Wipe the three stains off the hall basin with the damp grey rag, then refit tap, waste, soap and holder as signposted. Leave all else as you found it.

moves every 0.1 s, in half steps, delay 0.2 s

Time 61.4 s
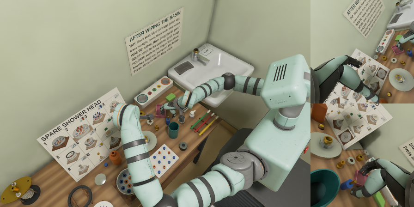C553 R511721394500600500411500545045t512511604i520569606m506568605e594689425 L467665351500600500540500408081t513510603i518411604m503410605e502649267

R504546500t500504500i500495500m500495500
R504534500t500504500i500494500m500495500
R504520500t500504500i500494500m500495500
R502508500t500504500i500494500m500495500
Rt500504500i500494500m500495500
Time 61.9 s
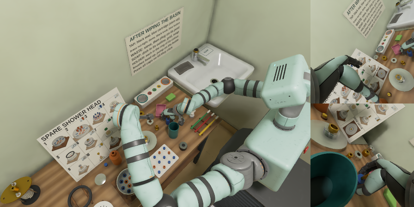C553 R511734394500600500411500545033t513516604i520562606m506560605e595695424 L467665351500600500540500408081t513510603i518411604m503410605e502649267

Rt500504500i500494500m500495500
Rt500504500i500494500m500495500
Rt500499500i500499500m500495500
Rt500504499i500497499m500499499
Rt501511497i499495498m499497498
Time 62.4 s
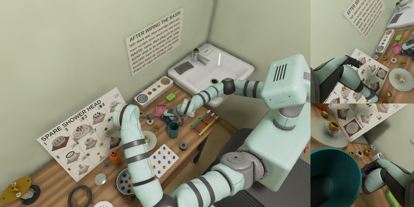C553 R511736394500600500411500545021t513520605i520554606m506553606e596696424 L467665351500600500540500408081t513510603i518411604m503410605e502649267

Rt501516496i499493498m499496498
Ri499493498
Ri499492498m500494498
R504492500i499491497
R504472500t502514496
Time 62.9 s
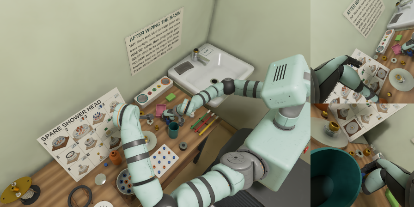C553 R511736394500600500411500545019t512522604i520554606m505553605e596696424 L467665351500600500540500408081t513510603i518411604m503410605e502649267

R506448506i498491497
R515428529500502500500t502515496
R526416553500504500500
R537422576500506500500
R542432592500508500500
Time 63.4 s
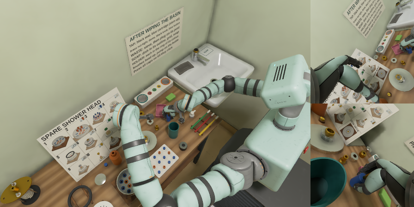C553 R512726397500600500411500546019t512522604i520553606m505552605e596692427 L467665351500600500540500408081t513510603i518411604m503410605e502649267

R546442602500510500500
R547452606500510498500
R549458608500508498500
R549462608500508500500
R549466610502510500500
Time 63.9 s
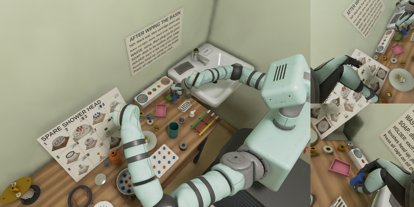C553 R524708425500600500415500553019t512522604i520553606m505552605e612683444 L467665351500600500540500408081t513510603i518411604m503410605e502649267

R549468610502510500500
R549468608500508500500
R549468608500508498500
R551468610500510498500
R549468608502510500500
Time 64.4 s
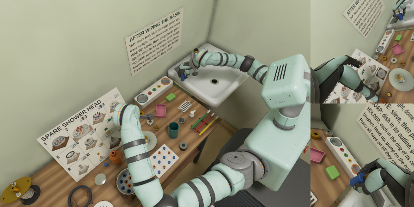C553 R537699455499600500420500559019t512522604i520553606m505552605e628679453 L467665351500600500540500408081t513510603i518411604m503410605e502649267

R549468608502510500500
R549468608500510500500
R549468608500508500500
R549470608502508500500
R549474606502510500500
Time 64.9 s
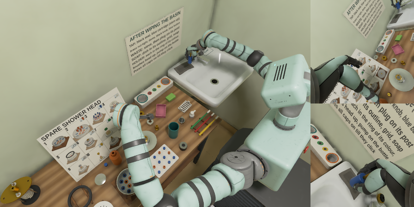C553 R549692483500600499425501566019t512522604i520553606m505552605e635675455 L468665351500600500540500408081t513510603i518411604m503410605e502649267

R546476602502510500500
R538480584502508500500
R529486561
R520496539502504500500t503515496m500494497
R511502519
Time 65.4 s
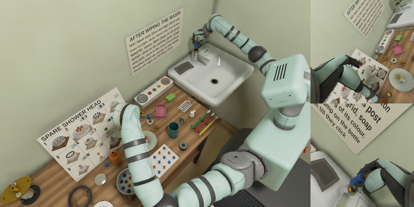C553 R562686513500600499430501572019t512522604i520553606m505552605e634667456 L468665351500600500540500408081t513510603i518411604m503410605e502649267

R504502506
R502498500502500500500
hold
hold
hold
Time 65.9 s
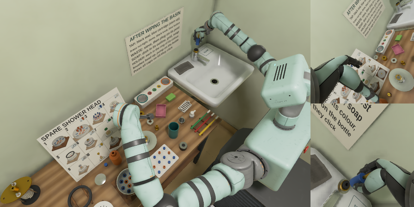C553 R564686517500600500431500573019t513521604i520553606m506552605e633667455 L468665351500600500540500408081t513510603i518411604m503410605e502649267

hold
R502498496
R502498494
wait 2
R502496498
hold
